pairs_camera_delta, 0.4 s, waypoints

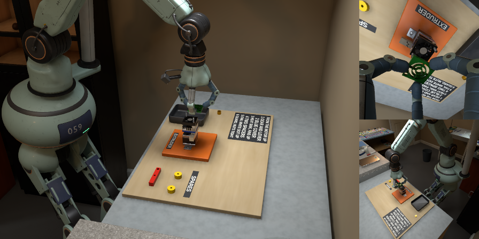R 50 -35 1195, 4 86 52, 26 -51 82, 39, tips 0 -26 133, 26 11 133, -26 11 133. Base. Camera 717, -3 -87 -49

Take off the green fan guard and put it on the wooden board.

position x=+82 y=+35 z=-5 rotation rx=-0.4 ry=+0.1 rz=-0.1 grip=-15 thumb thumb_x=+0 thumb_y=+6 thumb_z=-3 index index_x=-21 index_y=-4 index_z=-11 middle middle_x=+20 middle_y=-4 middle_z=-11 | base forward=+0 left=+0 turn_left=+0.0
